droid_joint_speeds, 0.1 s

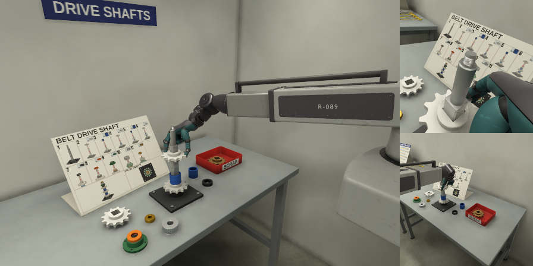R joints -15 82 141 36 -55 -24, 685 298 187, -22 32 -92, 84 55 -1, 71, tips 15 3 122, 24 86 123, 7 91 123, -8 28 64, -17 31 56. Torso joints 693. Base. Camera -82 680 560, 79 -51 -33, -55 -84 -1

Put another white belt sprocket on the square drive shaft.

[0.00, -0.20, 0.023, 0.09, 0.17, -0.15, 0.40, 0.000, 0.000, 0.000, 0.000, 0.000, 0.000, 0.000, 0.000, 0.000, 0.000, 0.000, 0.000, 0.000, 0.000, 0.000, 0.000, 0.000, 0.000, 0.00]
